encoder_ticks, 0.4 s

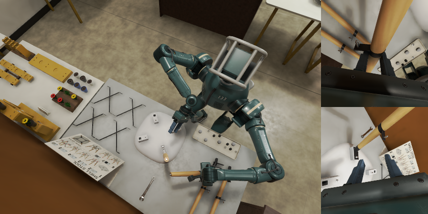R joints 134 16 -110 122 -117 64 27, 453 31 1015, 79 24 -56, 59 -9 80, 50. L joints 110 58 -98 95 -74 101 2, 453 315 938, -8 -3 -100, -57 -82 7, 27. Torso joints 263. Base. Camera 631 250 2003, -19 -36 -91, -81 58 -6
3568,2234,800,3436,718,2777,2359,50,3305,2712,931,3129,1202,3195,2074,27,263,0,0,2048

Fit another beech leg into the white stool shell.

3683,2303,778,3468,661,2714,2085,50,3366,2725,1005,3187,1159,3197,1810,1,264,0,0,2048
